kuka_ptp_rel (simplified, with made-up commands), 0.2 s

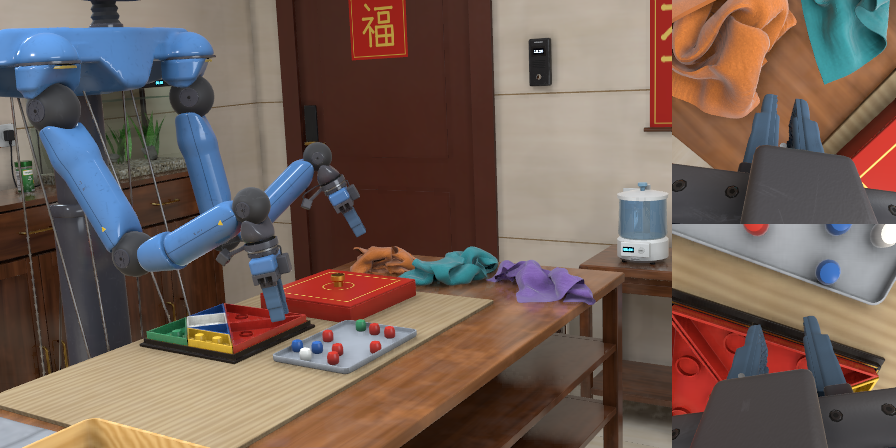R joints -9 24 92 4 -107 -18, 589 -118 900, 15 9 -98, 48 -88 -1, 34. L joints 35 2 130 0 -106 -2, 413 454 952, 35 26 -90, 55 -83 -2, 13. Torso joints 663. Base. Camera 1698 -1468 1386, -57 80 -18, 82 57 -6

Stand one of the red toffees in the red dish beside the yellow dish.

R: PTP_REL {A1 -2.78, A2 8.32, A3 -14.40, A4 -2.39, A5 2.47, A6 7.98}
L: PTP_REL {A1 -0.01, A2 -0.05, A3 0.12, A4 -0.01, A5 -0.04, A6 0.00}
